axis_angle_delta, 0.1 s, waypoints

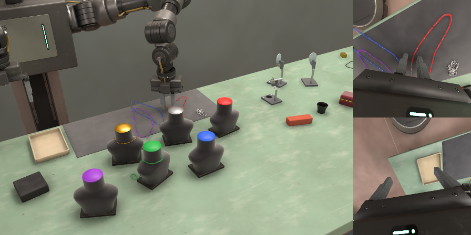R 449 -82 153, 0 0 -100, 0 100 0, 110. L 473 434 12, 0 0 -100, 54 84 0, 24. Camera 1556 20 684, -79 32 -53, 40 92 -3

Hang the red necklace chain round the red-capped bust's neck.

right position: 0.0 0.0 0.0
left position: 0.1 0.0 -0.1; rotation: -0.19 -0.16 0.97 0.1; gripper: 0.0
